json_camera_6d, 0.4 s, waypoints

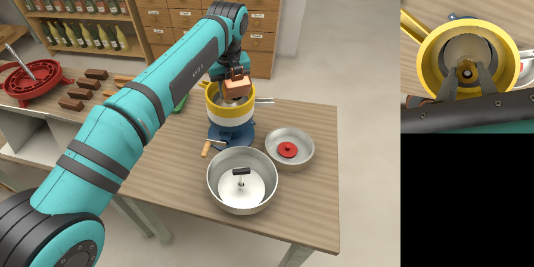R 89 -124 750, 12 62 77, 98 -21 2, 33. Camera 721, -12 -62 -78
{"arm": {"position": [0.089, -0.124, 0.750], "rotation": [-0.179, -0.754, 0.632, 0.977, -0.214, 0.022], "gripper": 0.033}}

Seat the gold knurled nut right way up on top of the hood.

{"arm": {"position": [0.088, -0.126, 0.747], "rotation": [-0.917, -0.227, 0.329, 0.379, -0.754, 0.537], "gripper": 0.000}}
